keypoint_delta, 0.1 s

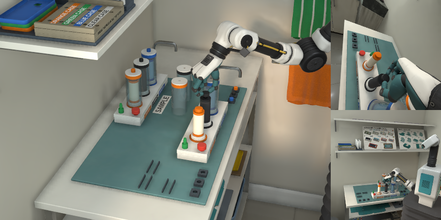R 127 910 1622, -1 100 0, -84 -1 -55, 11, tips 17 29 106, 17 65 108, 6 45 63, -10 42 56, -22 42 51. Base. Camera 1889, 0 51 86, 100 1 0

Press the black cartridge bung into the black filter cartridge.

R500507500491499494510500506t501507498i501493497m500499501r500499500l501500500 B500500500
